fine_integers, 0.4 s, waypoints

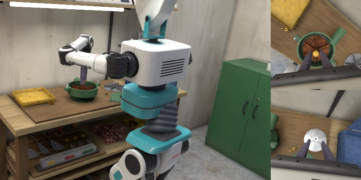R 552 -259 115, 41 -2 -91, -5 -100 0, 50. L 540 40 121, 0 0 -100, 63 -78 -1, 35. Base. Camera -802 1047 708, 63 -70 -34, -71 -70 12
55218,-25936,11512,30617,-831,6520,4969,53958,3994,12103,-29565,-10485,51,3544,0,0,0

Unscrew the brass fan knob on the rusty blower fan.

55156,-25930,11532,30588,-815,6581,4969,54004,3990,12071,-31174,3850,35,3544,-20,4,2
